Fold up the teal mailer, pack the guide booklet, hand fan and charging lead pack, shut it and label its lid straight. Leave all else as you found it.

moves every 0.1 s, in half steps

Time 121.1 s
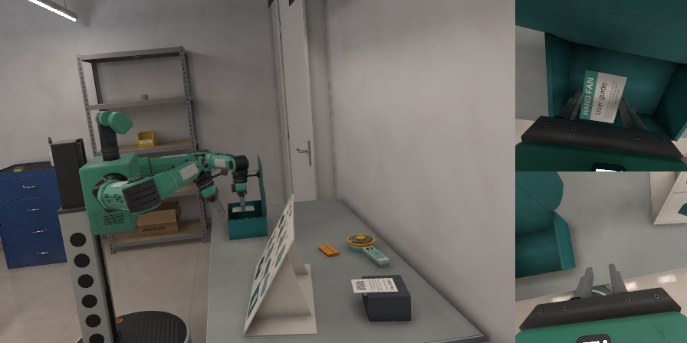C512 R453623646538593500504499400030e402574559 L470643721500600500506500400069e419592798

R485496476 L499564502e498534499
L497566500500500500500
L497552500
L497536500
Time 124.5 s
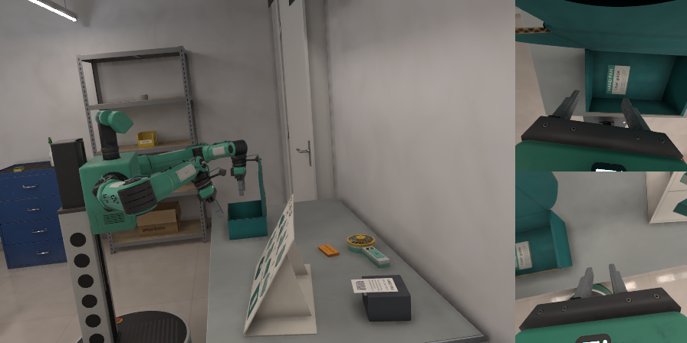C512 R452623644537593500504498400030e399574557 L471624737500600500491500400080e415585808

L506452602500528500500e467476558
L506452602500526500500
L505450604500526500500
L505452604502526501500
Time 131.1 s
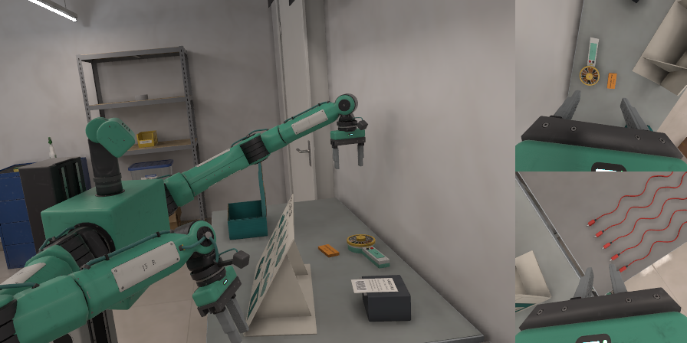C512 R478623439535593486468498405030e398574377 L572578610500600500402500481077e490558636

L512508497500502500500
L530520493
L551534488500504500500
L560546487500506500500
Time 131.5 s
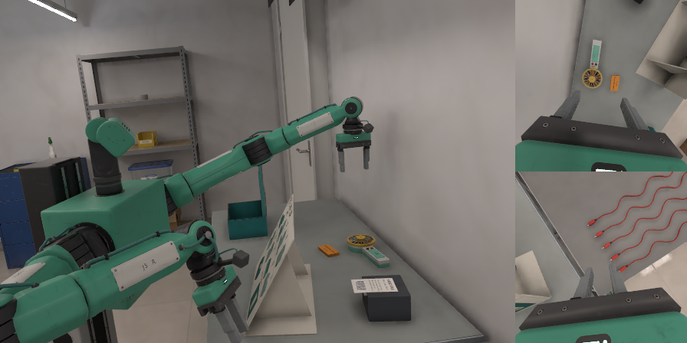C512 R478623439535593486468498405030e398574377 L579582609499600500401499483077e494559628

L543564490
L520580497500502497500
L504588505500502497500
L498588506e501544536
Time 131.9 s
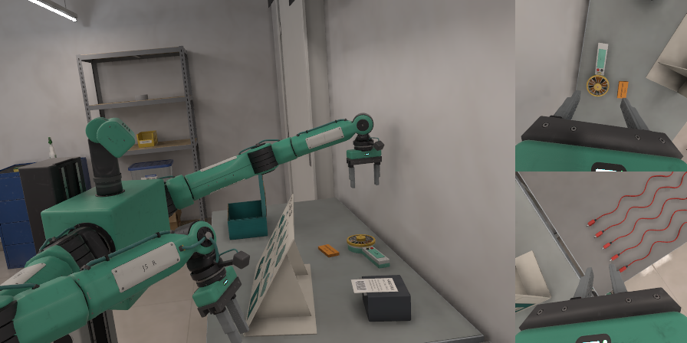C512 R478623439535593486468498405030e398574377 L585597608500600500401500485077e497567625

L497588500
L498586499
L497588500
L497588500
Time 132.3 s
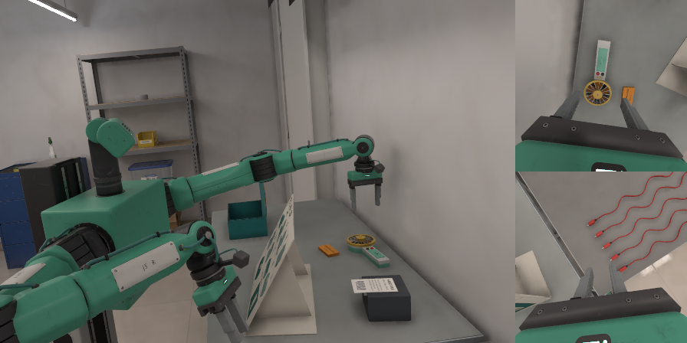C512 R478623439535593486468498405030e398574377 L585617608500600500401500486077e496576632

L496588502
L497588500e500540507
L497586500e499538504
L497582500e500538500
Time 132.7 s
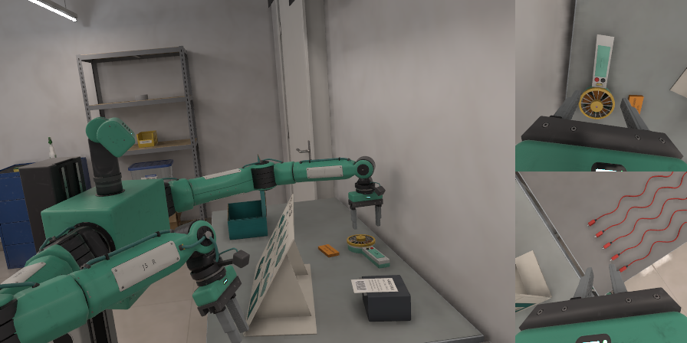C512 R478623439535593486468498405030e398574377 L585635608500600500401500486077e496585635

L497570500e505534494
L497550500
L498524499
hold
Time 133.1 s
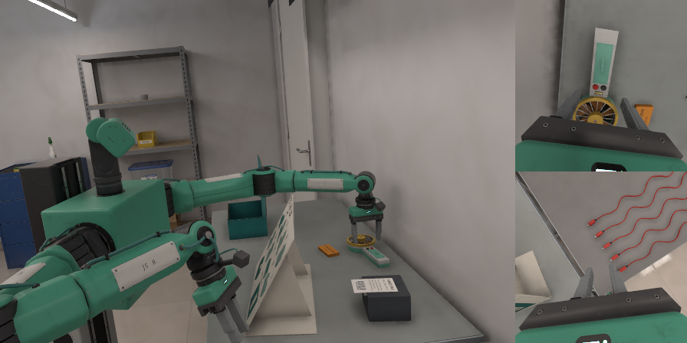C512 R478623439535593486468498405030e398574377 L585647608500600500401500486077e496590635

hold
hold
hold
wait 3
L500516500500494500500
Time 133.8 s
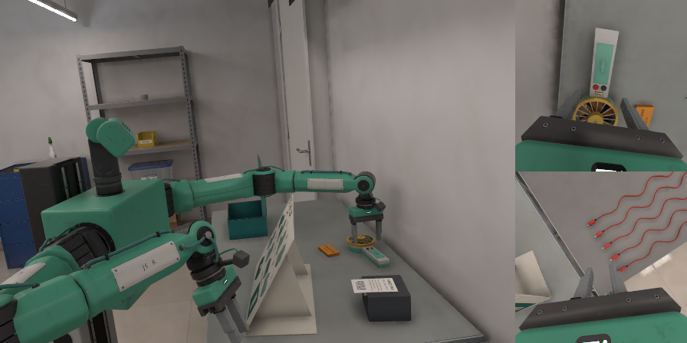C512 R478623439535593486468498405030e398574377 L585647608500600500401500486077e496590635

L502536501500490500500
L502544501
L499538502
L496528502
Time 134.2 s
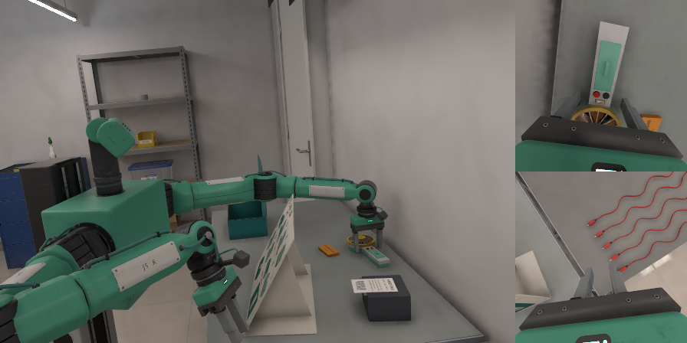C512 R478623439535593486468498405030e398574377 L586656608500600500402500482077e496594634

L496520502
L497512500
hold
hold
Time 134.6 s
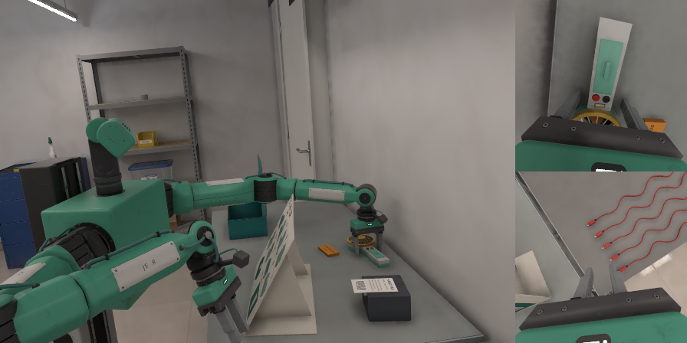C512 R478623439535593486468498405030e398574377 L586659608500600500402500482077e496596634

L499496502500498500460
L499496502500498500460
L497498500500500500460
L497498500500500500460
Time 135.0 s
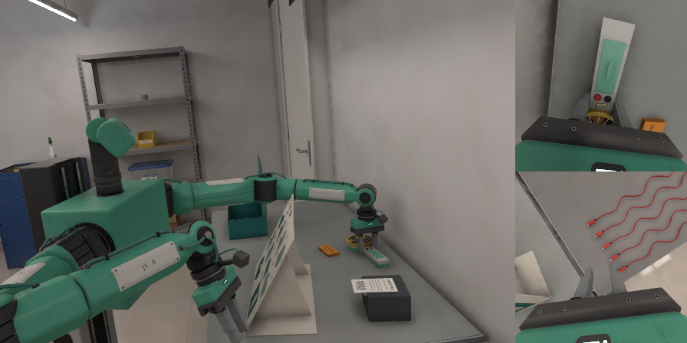C512 R478623439535593486468498405030e398574377 L586658608500600500402500481039e496596633

L497498500500500500490
L497498500500500500490
L497498500500500500490
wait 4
L497480500
L497460500
L497434500
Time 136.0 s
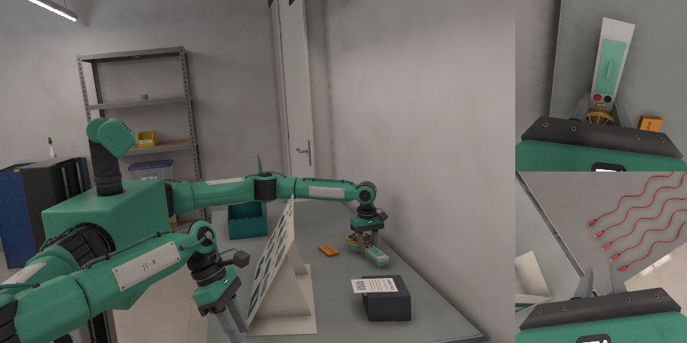C512 R479623439535593486468498405030e398574377 L586655608500600500402500481039e496594634

L497416500e502460497
L497408500e504452491
L496408499
L491412498
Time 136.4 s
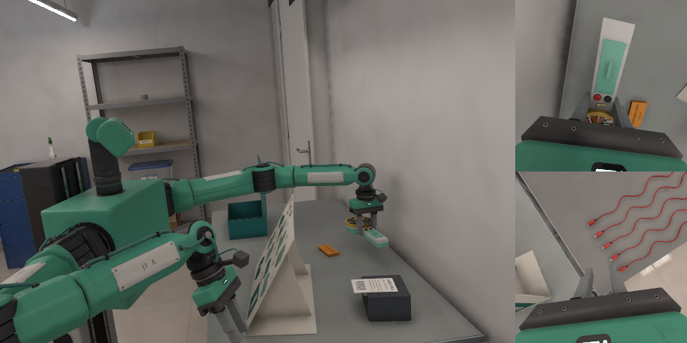C512 R478623439535593486468498405030e398574377 L586640608500600500402500481039e496585634

L488412499
L484412501
L480412500
L478412499e493458500
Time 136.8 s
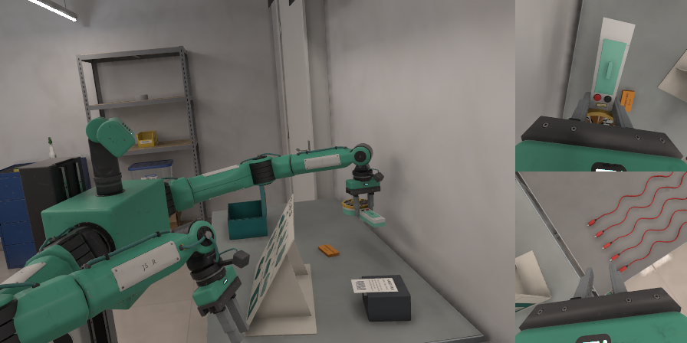C512 R478623439535593486468498405030e398574377 L583622608500600500402500481039e495578636

L478412499
L478412499
L478414499
L478414499
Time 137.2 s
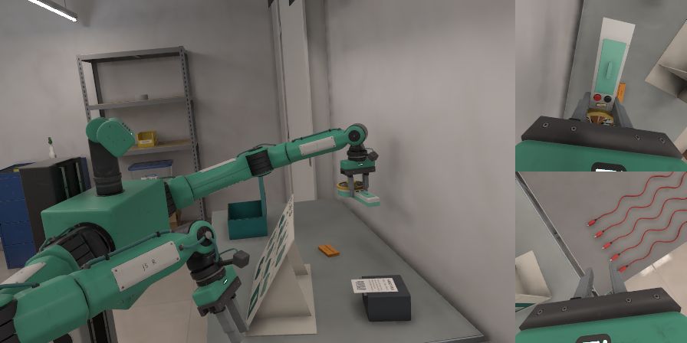C512 R478623439535593486468498405030e398574377 L579601608500600500402500481039e493569636

L478414499
L478412499e494454481
L478416499
L483430500
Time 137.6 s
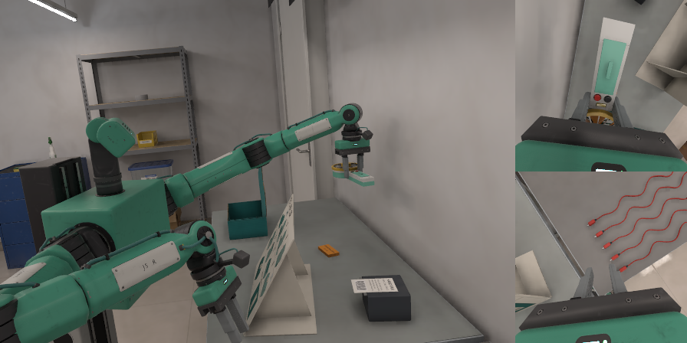C512 R478623439535593486468498405030e398574377 L575584607500600500402500480039e492560634

L487450500
L492472501
hold
hold
